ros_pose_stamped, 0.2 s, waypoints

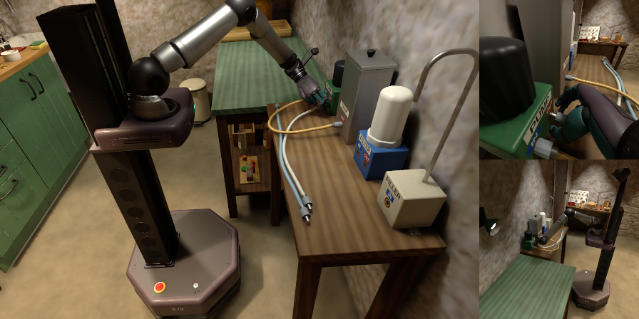R 654 232 848, 61 -10 -79, -1 -99 12, 34, tips 12 17 124, 21 72 125, 7 60 124, -10 43 56, -22 42 51. Base. Camera 333 -790 1402, -3 78 -62, 100 -2 -7
pose: {position: {x: 0.6543, y: 0.2321, z: 0.8485}, orientation: {x: 0.945, y: 0.015, z: 0.321, w: 0.058}}
gripper: {position: 0.0342}
thumb: {thumb_x: 0.0121, thumb_y: 0.0171, thumb_z: 0.1240}
index: {index_x: 0.0213, index_y: 0.0723, index_z: 0.1255}
middle: {middle_x: 0.0068, middle_y: 0.0605, middle_z: 0.1244}
ring: {ring_x: -0.0101, ring_y: 0.0432, ring_z: 0.0559}
little: {little_x: -0.0218, little_y: 0.0417, little_z: 0.0511}
base: {forward: 0.0000, left: 0.0000, turn_left: 0.000}

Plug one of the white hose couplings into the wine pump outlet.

pose: {position: {x: 0.6540, y: 0.2348, z: 0.8476}, orientation: {x: 0.945, y: 0.017, z: 0.321, w: 0.056}}
gripper: {position: 0.0311}
thumb: {thumb_x: 0.0121, thumb_y: 0.0173, thumb_z: 0.1239}
index: {index_x: 0.0212, index_y: 0.0722, index_z: 0.1255}
middle: {middle_x: 0.0060, middle_y: 0.0551, middle_z: 0.1222}
ring: {ring_x: -0.0103, ring_y: 0.0435, ring_z: 0.0556}
little: {little_x: -0.0212, little_y: 0.0409, little_z: 0.0517}
